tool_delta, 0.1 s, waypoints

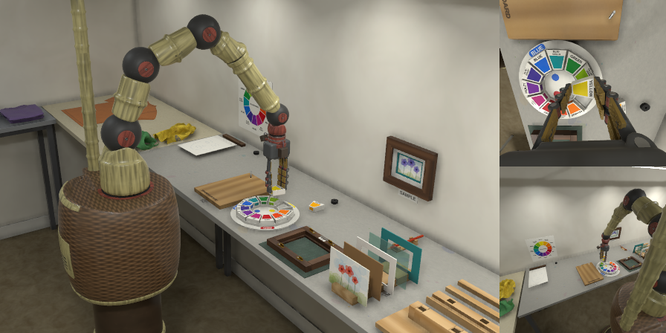R 95 933 2055, -1 100 0, 80 0 60, 47. Base. Camera 1846, 0 38 92, 100 0 0

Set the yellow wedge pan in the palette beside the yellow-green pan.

R471511520499499507494 B500500501
